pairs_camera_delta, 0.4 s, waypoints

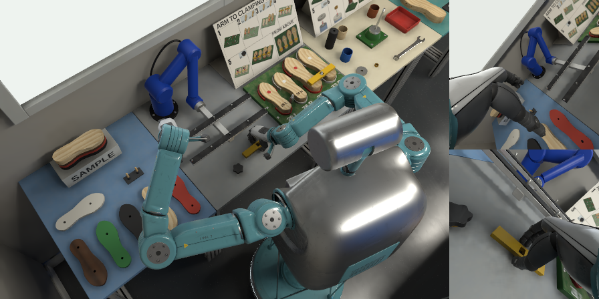R 131 -20 1529, -2 46 89, -65 -68 34, 36, tips 15 21 124, 21 72 126, 4 73 125. L -156 -19 1170, 0 48 88, 41 80 -44, 96, tips 15 12 123, 21 -106 124, 4 -106 125. Base. Camera 1345, 0 -48 -88

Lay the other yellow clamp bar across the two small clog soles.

R: position x=+0 y=+0 z=+1 rotation rx=+0.0 ry=+0.0 rz=+0.0 grip=-9 thumb thumb_x=+0 thumb_y=+4 thumb_z=+0 index index_x=+0 index_y=-6 index_z=+0 middle middle_x=+0 middle_y=-5 middle_z=+0 | L: position x=+0 y=+0 z=+0 | base forward=+0 left=+0 turn_left=+0.0
